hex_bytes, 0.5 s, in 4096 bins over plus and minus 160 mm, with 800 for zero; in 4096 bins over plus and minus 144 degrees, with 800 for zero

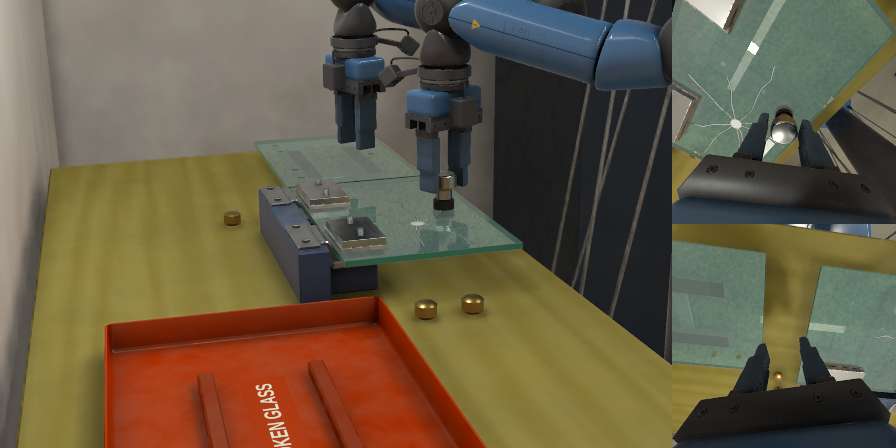R 20 338 1531, 0 100 0, 50 0 -87, 43. L 133 357 1342, 0 100 0, 78 0 63, 43. Base. Camera 454, -1 30 96, 100 3 0

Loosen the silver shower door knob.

8008008008008008008AD805807809801803B518C0800800800
